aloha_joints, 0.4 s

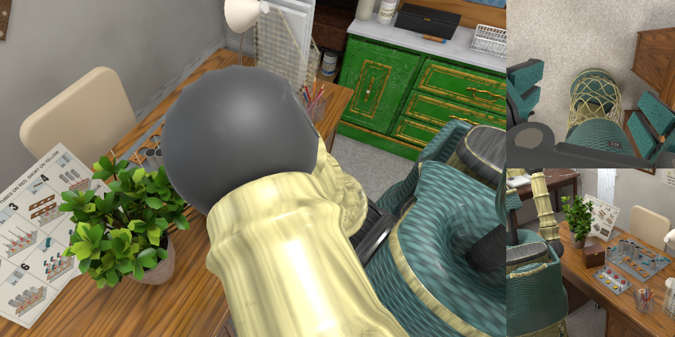R joints 152 5 64 103 -29 -71 71, 501 195 402, 0 0 -100, 0 -100 0, 112. Torso joints 520. Base. Camera 432 -115 942, -40 -44 -80, -71 70 -3
[2.649, 0.094, 1.114, 1.794, -0.509, -1.239, 1.233, 1.00, 0.520, 0.000, 0.000, 0.000]

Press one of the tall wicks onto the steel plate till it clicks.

[2.649, 0.095, 1.113, 1.794, -0.509, -1.240, 1.232, 1.00, 0.520, 0.000, 0.000, -0.200]
